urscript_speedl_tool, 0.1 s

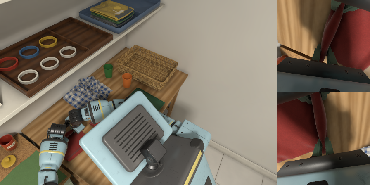R -332 1049 613, -27 94 19, -78 -33 54, 12. L -402 1046 526, -28 94 19, 77 34 -53, 20. Base. Camera 1867, 5 74 67, 100 -7 0

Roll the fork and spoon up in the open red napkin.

speedl(in_tool([0.001, 0.009, -0.004, -0.02, 0.05, 0.00]), a=5) # right
rq_move(203) # right
speedl(in_tool([0.002, -0.010, -0.005, -0.02, 0.04, -0.01]), a=5) # left
rq_move(168) # left
set_base([0.000, 0.000, 0.00])
